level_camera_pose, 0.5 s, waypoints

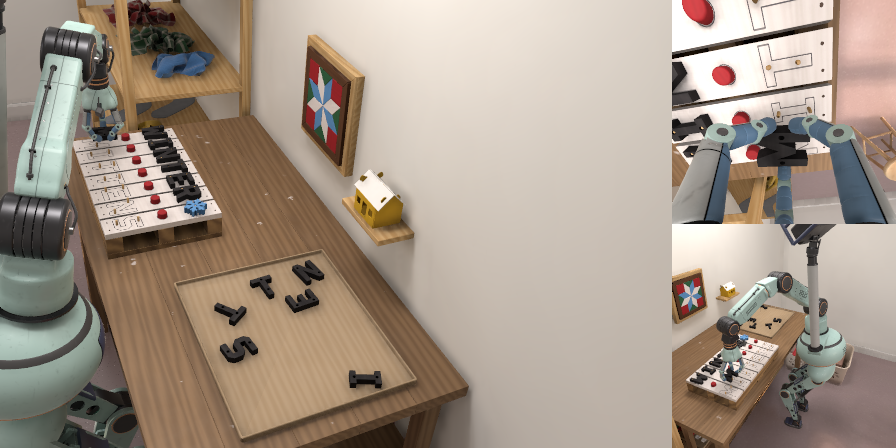R -558 941 1648, 0 100 0, -97 0 23, 46, tips 0 -19 145, 14 7 145, -50 29 146. Base. Camera 1077, 6 58 81, 100 -9 0
R360735662500600500403500523046t500500500i500500500m500500500 B500500500

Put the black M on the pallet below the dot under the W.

R352740670500600500401500510030t499501499i492503498m515493499
